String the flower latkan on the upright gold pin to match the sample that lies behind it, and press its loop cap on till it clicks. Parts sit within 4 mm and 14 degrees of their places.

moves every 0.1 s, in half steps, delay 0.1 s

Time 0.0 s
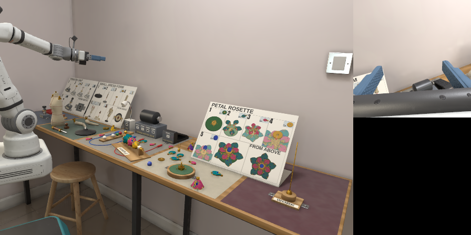C513 R395510609588511547547495412110e308487497

hold
B500500498
B500500493
B500500485
B500500473
R502500499 B500500463
B500500453
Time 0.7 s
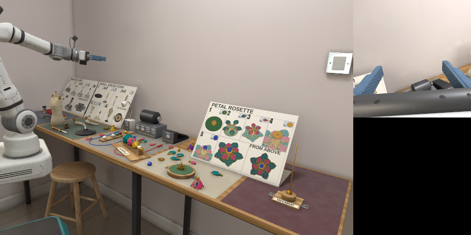C513 R397510607589511545546495411110e308487497

R502500499 B500500443
B500501433
B500501424
R502500499 B499501416
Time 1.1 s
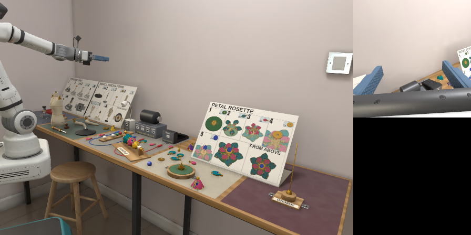C513 R406510597593511536536495407110e306487498

B499501409
B500501402
R502500499 B500502394
B499503387
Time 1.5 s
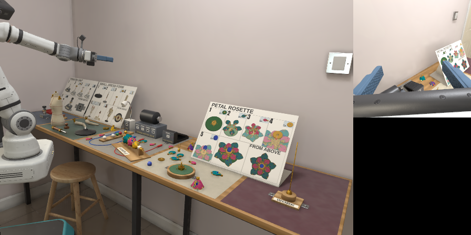C513 R418510579598511519520495402110e302487498

B499503384
R502500496500502500500 B501502382
B499505382
B501504382
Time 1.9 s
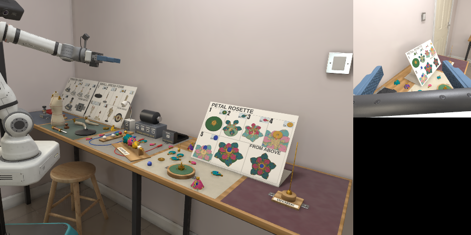C513 R429510550599511495495495400110e296487500

R505502493 B502504380
B499509385
B501505391
B502505393
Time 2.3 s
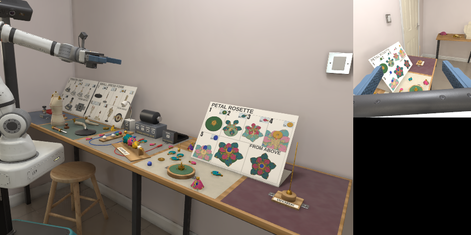C513 R431510519594510468469494405110e291487504

B499509398
B503504406
B503506407
R501498507 B502509410
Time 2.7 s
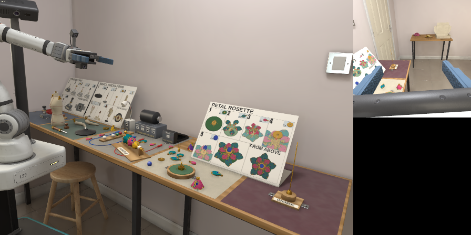C513 R427510486583511446446495416110e288487508

B504505414
B503508417
B502509423
B503507430
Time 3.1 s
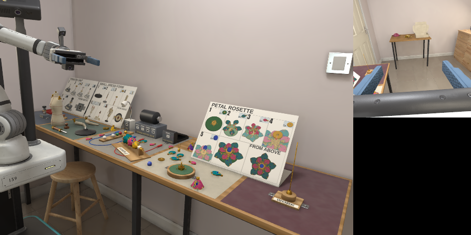C513 R419510465571511431431495428110e286486513

B501509436
R501498510 B500509444
B501508452
B501509461
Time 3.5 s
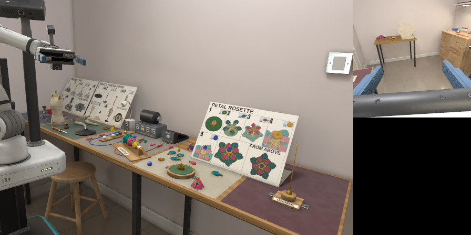C513 R410510451561511422422495438110e285487515

R501500507500498500500 B500509470
hold
R500500500 B502510487
B507509492
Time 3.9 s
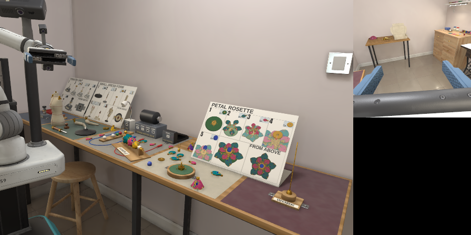C513 R406510444557511419419495442110e285487517

B512509493
B517509493
B523509492
B529508488
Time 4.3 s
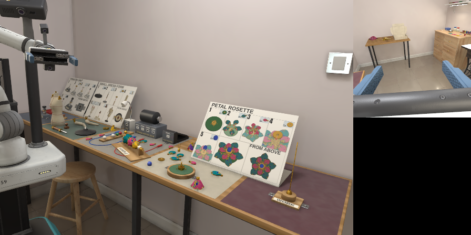C513 R410510441558511419419495442110e288487513

B534507485
B538506484
B543506483
B547505482
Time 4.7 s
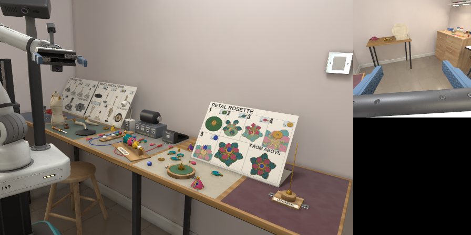C513 R420510432558511420420495441110e298487503

B550504482
B554503482
B557503482
B559502482
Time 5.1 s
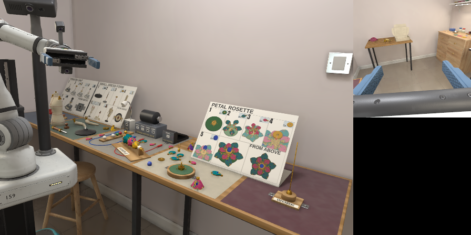C513 R435510417559511420420495441110e313487487

B561501482
B562500482
B562499482
B562498482
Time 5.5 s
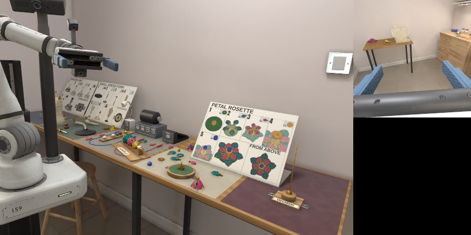C513 R453510398559511420420495441110e330487469

B562498484
B561498486
B559497487
B556497488
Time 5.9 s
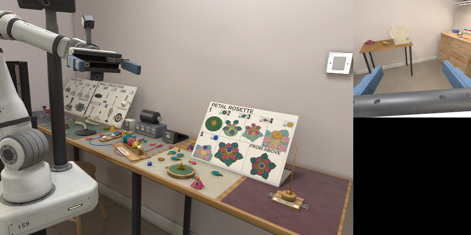C513 R470510378558511419419495441110e348487450

B553496491
B550496493
B546496496
B542496499
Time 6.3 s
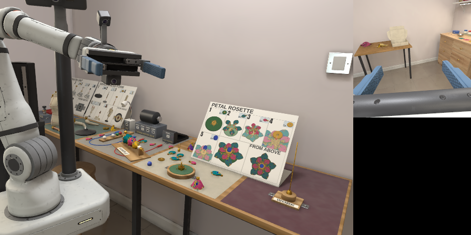C513 R485510357556511418418495443110e366487430

B537496502
B532496504
B527497506
B522496508
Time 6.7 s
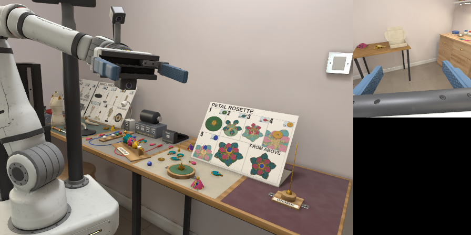C513 R493510346555511417417495444110e374487422

B516496508
B509496508
B504496509
B501497514
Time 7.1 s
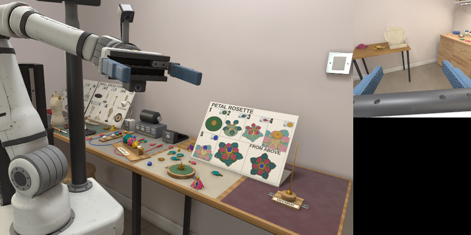C513 R498510341555511417417495444110e378487417

B500497522
R501500502 B500497533
B501497545
R501500502 B501496559
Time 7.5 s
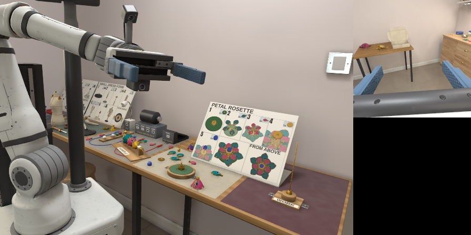C513 R500510345558511419419495441110e378487416

B501496572
R500500503 B501496585
B501496594
B501495603
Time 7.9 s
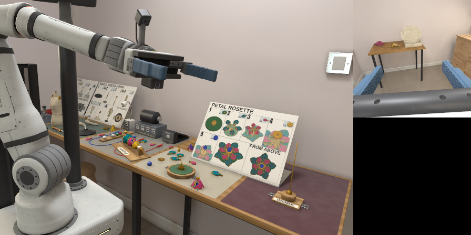C513 R509510359568511427427495431110e379487413

B501495609
R501500502 B502495616
B500493618
B501494618
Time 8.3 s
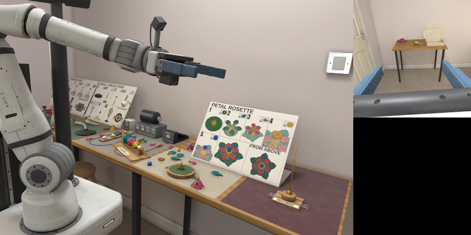C513 R520510384582511444444495417110e381487409

R503500503500498500500 B502495618
R504502502 B500492614
B501492609
B501493601
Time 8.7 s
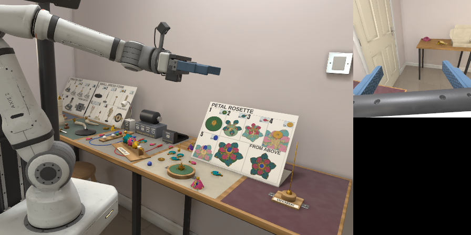C513 R523510412593511464465495407110e383487405

B499490589
R493496492 B499491578
B500492566
R503502500 B499490551
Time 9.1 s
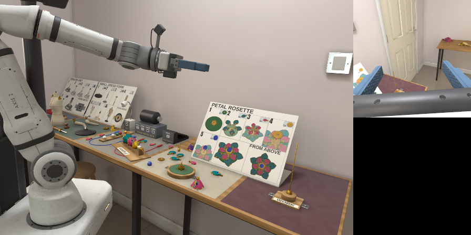C513 R523510437598511483484495401110e386487402

R495496491 B499490536
hold
R502502499500502500500
hold
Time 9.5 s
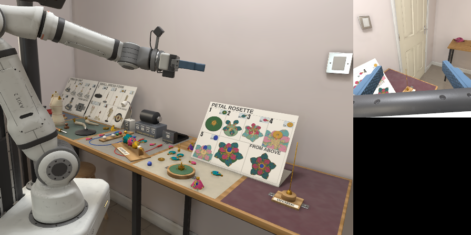C513 R521510446599511491491495401110e387487401

hold
hold
hold
R489508515501496502460 B500500500
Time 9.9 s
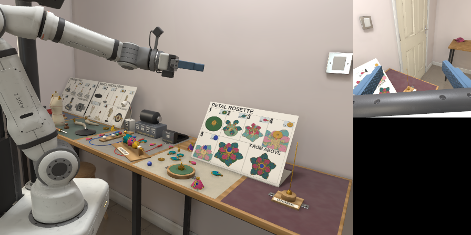C513 R521510447599511491491495401110e387487401

R475520530500492503460
R459534550501488504460
R445544565501482507460
R436550575501480507460
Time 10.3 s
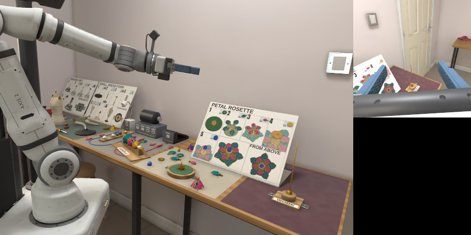C513 R516514453599512496496495400090e388487398

R434552579499478508460
R434554582501478510461
R433554581501478510500
R431556582499478508500
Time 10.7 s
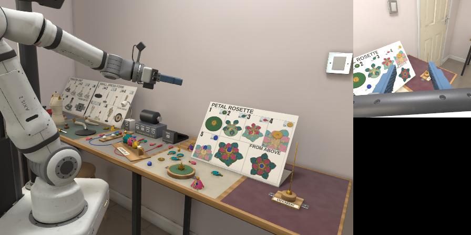C513 R503524469598518510511496401054e394488390

R431554582499478508500
R431554582499478508500
R430554581498478510500
R430556581498478510500
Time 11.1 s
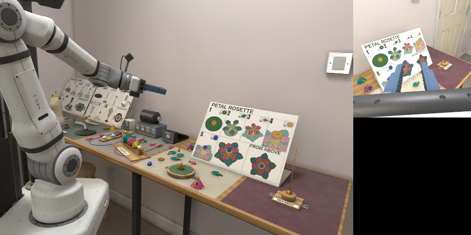C513 R488536485594523525526497404033e405486390

R431556582498478510500
R431556582498478510500
R431554582497478508500
R428554582498478507500
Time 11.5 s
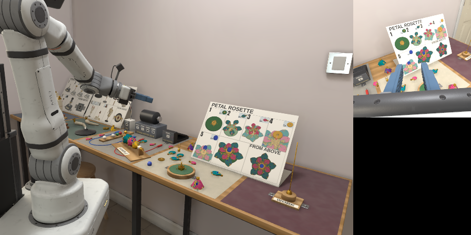C513 R474547502587530538541497409033e413483400

R428554582497478508500
R430554581497478508500
R428554579497478508500
R428554579497478508500
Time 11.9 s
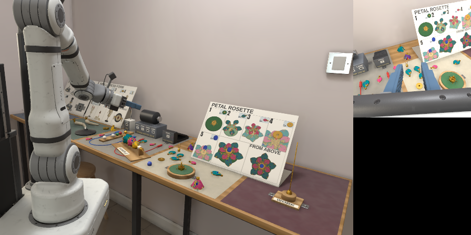C513 R459558518579535550554498416033e416481416

R428554579497478508500
R428554579497478508500
R430554578495478507500
R430554578495478507500
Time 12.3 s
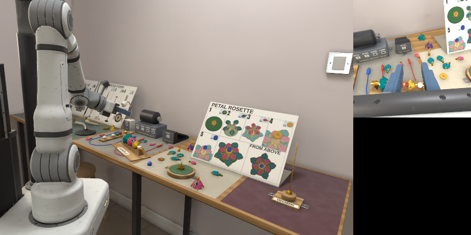C513 R444569535569540561567499425033e414481433

R430554578494478508500
R427554578492478507500
R429552576494478505500
R429552576495478507500
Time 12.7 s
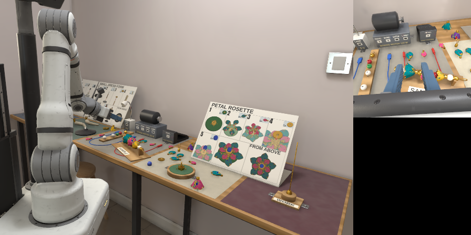C513 R429581551557546568577499436033e409485450

R429552576495478507500
R429552576494478505500
R429552576493478504500
R432550574493478504500
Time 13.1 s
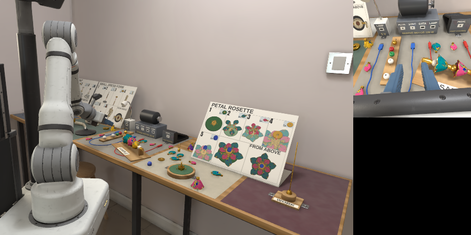C513 R414592567544551574586500449033e404492465

R438548568495480504500
R460544551497486503500
R484536533498492501500
R500520516
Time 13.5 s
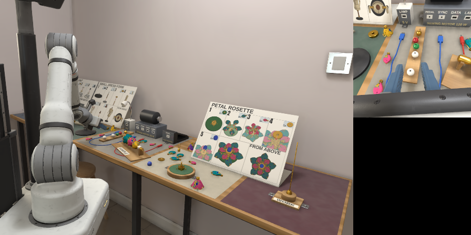C513 R401602581533555577592500460033e399500477

hold
R500498500500500500500
R500498500
hold
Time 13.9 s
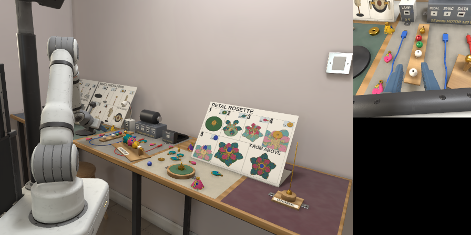C513 R401605583532555577592500462033e399502480

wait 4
R502498499
hold
hold
hold
R502516509
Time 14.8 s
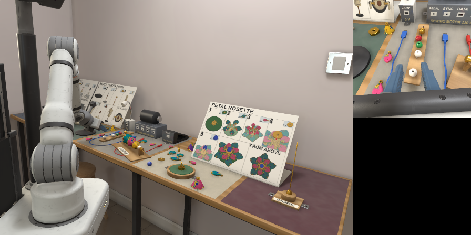C513 R401605583532555577592500462033e399502480

R506530516
R509544522
R509546519
R506540513
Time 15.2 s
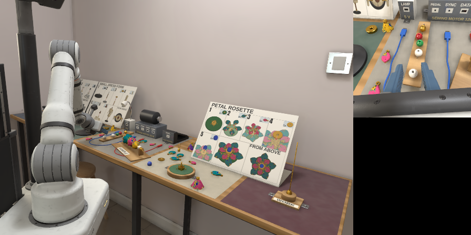C513 R402610586532555577592500462033e399505484

R504528507
R501514502
hold
R500500500
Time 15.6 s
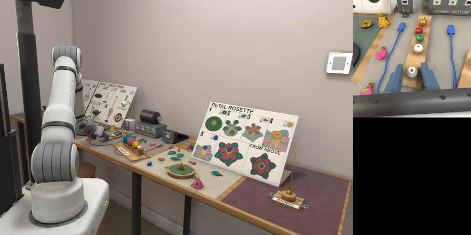C513 R403616588532555577592500462033e398509489

R500498500500500500482
hold
hold
hold
